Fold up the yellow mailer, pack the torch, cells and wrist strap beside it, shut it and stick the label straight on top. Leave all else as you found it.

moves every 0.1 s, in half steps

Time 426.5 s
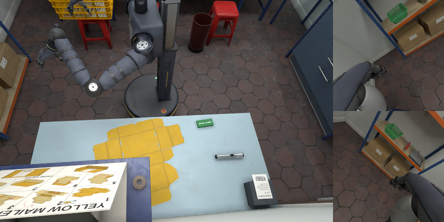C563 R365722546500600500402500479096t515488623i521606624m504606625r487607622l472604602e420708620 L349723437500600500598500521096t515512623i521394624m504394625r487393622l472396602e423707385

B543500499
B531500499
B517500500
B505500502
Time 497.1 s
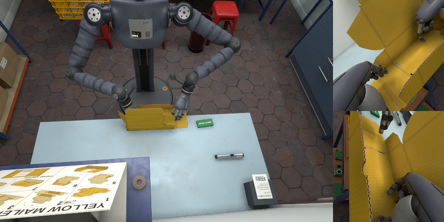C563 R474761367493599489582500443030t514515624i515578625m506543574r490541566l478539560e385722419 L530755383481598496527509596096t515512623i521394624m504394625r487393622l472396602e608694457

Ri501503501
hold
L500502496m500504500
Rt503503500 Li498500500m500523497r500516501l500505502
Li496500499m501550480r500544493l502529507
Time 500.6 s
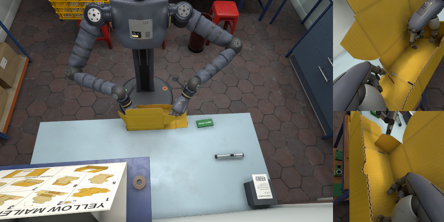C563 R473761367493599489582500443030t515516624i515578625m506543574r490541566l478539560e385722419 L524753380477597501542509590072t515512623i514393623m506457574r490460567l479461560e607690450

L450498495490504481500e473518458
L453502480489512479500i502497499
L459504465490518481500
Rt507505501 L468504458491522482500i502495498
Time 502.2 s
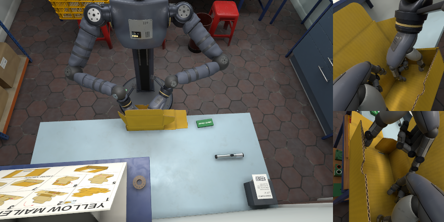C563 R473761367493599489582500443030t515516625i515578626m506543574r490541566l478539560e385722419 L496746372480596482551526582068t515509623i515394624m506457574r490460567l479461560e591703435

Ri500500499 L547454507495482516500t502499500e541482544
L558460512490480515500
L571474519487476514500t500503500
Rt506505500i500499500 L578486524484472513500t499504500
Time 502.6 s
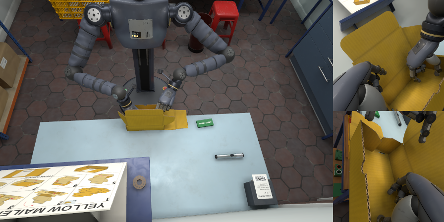C563 R473761367493599489582500443031t515515624i515579625m506543574r490541566l478539560e385722419 L508737375472592471534537586068t517509623i515394624m506457574r490460567l479461560e601701448

Rt503504500 L578498527483470511500
Rt501507500i501494500m500500499r500500499l500500498 L573506527483470511500t499502500
Rt500509500i501492500m500500497r500500497l501500497 L567514528482472512500
L562524528482472512500e513498572
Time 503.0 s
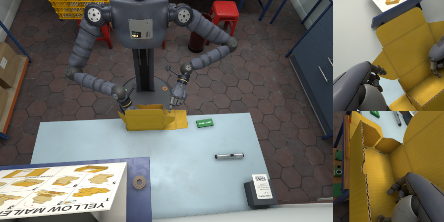C563 R474761367493599489582499443031t514515624i514578625m506543573r490541564l479539558e385722419 L524737382473584453510551585072t515512623i515394624m506457574r490460567l479461560e608701468

Rm500500497r500500497l501501497 L557534526483470511500
Rt501507500i501495500m500500497r500500497 L553538524483470511500
Rt502505500i501497500m500500497l500500498 L552542525481470510500
Rt502504500i501498500r500501498l500501499 L546538523482472509500
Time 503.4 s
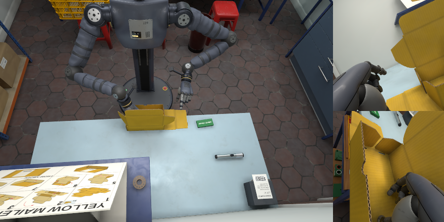C563 R474761367493599489582499443030t514515624i514576625m506544569r490541561l479540555e385722419 L535743387477576439490561579072t515512623i515394624m506457574r490460567l479461560e608703480

Ri501499500r500501500 L526522511489484506500
Rt502503500m500500501r500500501l500500501
Rm500500502r500499502l500499502
Rt501502500i501500500m500500503r500499502l500499502
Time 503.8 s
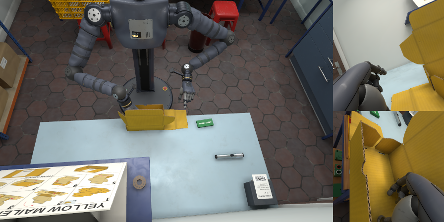C563 R474761367493599489582499443030t514515624i515576625m506543569r490541561l479540556e385722419 L540746389481570431480566573072t515512623i515394624m506457574r490460567l479461560e608704483

Rr500500502l500500502
Rm500500502 Lt500497501i500501501
Rr500500502 L504522500497494504500t500486502i500509502
Rm500500501 L511552503490484507500t500484501i500512502
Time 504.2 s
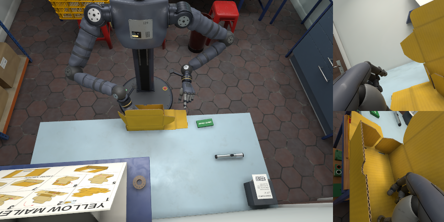C563 R474761367493599489582499443030t514515624i515577625m506543572r491541564l478540558e385722419 L541749390482569429476567571060t515504625i515402626m506457574r490460567l479461560e607706484

L514568504487478509500t500487500i500512500e465560512
L513568502487478509500t500492500e462560509
Re494500506 L509552491488482507500i500503498e466548504
Rt501503500r499500499 L507530476493490504500t500496500i500496500e474534494
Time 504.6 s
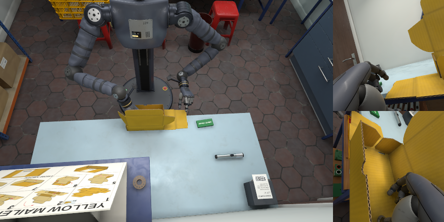C563 R474761367493599489582499443030t514515624i515577625m506543572r490540564l478540558e385722419 L544762389489560421462571559044t515493625i515410625m506457574r490460567l479461560e599718486

L507510462497496504500t500492500i500503501m501500499r500500498l500500499
Ri500499500 L506496456t499500500i500504500m501500500r500500499l501500500
L505482463501500511500t500494500i500509500m500500499r500500499l500500499
Rm500500499 L507468476501504522500t501484498i501517499m500500497r500500497l500500498
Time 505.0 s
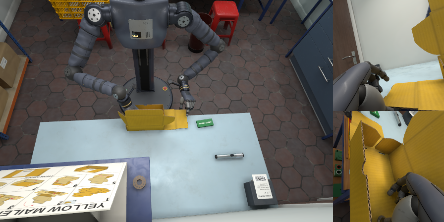C563 R474762367493599489582499443030t514515624i514576625m506543572r490540564l478540558e385721419 L545759381485559420457569559036t515488625i515416626m506457574r490460565l479461559e597720483

L509460486502506529500t501500500i500500499m499500500r500500501l500500501
L504460491504506534500t500509500m500500501
L501462493508504536500t500515500i499491500m500500502r500500502
L496466493510502536500t500510499
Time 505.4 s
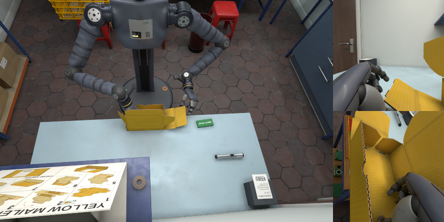C563 R474762367493599489582499443030t513515624i514576625m506543571r490540564l478540558e385721419 L545750380468556423444554563044t514494624i515414625m506457574r490460566l479461560e602714483

L492468493513502534500
L488470490515502533500e516472487
L484472486520502530500t502500500
L478474480526504527500
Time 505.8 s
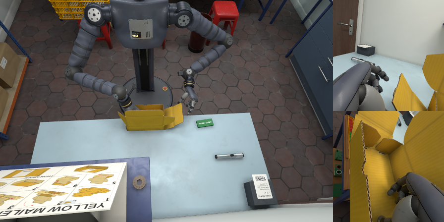C563 R474762367493599489582499443030t513515624i514576625m506543571r490540564l478540558e385721419 L541743379453556431434530569047t514498624i515414625m506457574r490460566l479461560e606708480

L473474478528504523500t502497501
L470474478531504520500t502497501
L467478477533500514500t502497501
L462482480534496509500t502497501
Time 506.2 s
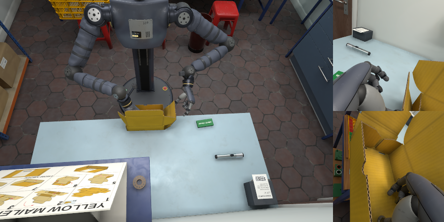C563 R474762367493599489582499443030t513515624i514576625m506543571r490540564l478540558e385721419 L534738375445563445433505574044t514494625i515414625m506457574r490460566l479461560e606706472

L456486481538492503500
L453486480538492498500t502499500
L450490479536492495500e451524404
L451498481536492490500t502500499
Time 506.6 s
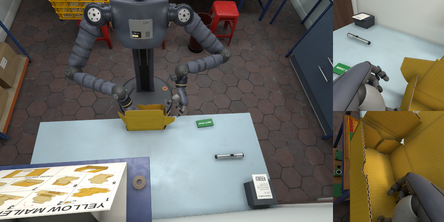C563 R474762367493599489582499443030t513515624i514576625m506543571r490540564l478540558e385721419 L524735372449577461428487568041t515492625i515414625m506457574r490460566l479461560e598712454

L452504482532492488500
L450510483528492485500
L454516486526492484500t501501500
L457526487524494485500t501502500
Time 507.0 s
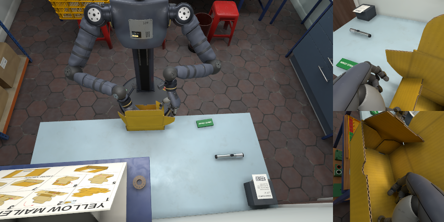C563 R474762367493599489582499443030t513515624i514576625m506543571r490540564l478540558e385721419 L515738370460588476423482561040t515490624i515414625m506457574r490460566l479461560e583715436

L463534490518492488500t502503500
L469542494514490488500t502504500
L482548496512488493500e467512486
L494552497509488504500
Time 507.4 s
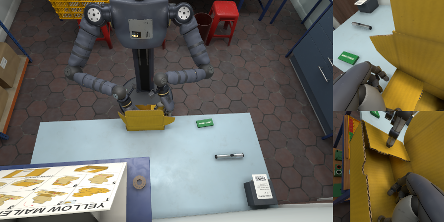C563 R474762367493599489582499443030t513515624i514577625m506543571r490540564l478540558e385721419 L509747370466593483418480553043t517493624i515414625m506457574r490460566l479461560e573718429

L506554499504486516500t500502501
L513552500500486525500
L513540500500490521500t498500500
L507526501501496511500t498498500
